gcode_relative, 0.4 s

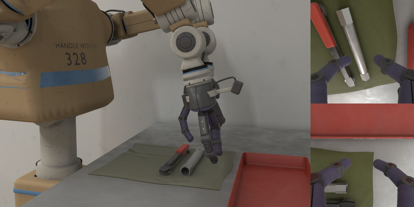R 455 -120 72, 26 -1 -97, -4 -100 0, 36, tips 0 -27 146, 0 26 147. L 396 19 71, 1 -13 -99, 97 -22 4, 36, tips 0 26 146, 0 -26 147. Base. Camera 559 -875 286, -30 94 -15, 95 30 0

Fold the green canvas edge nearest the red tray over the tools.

T1 G91 G1 X0.0 Y0.0 Z0.0 A0.0 B0.0 C0.0 S36.2
T2 G91 G1 X19.4 Y29.0 Z1.4 A5.5 B-4.1 C-22.3 S35.8
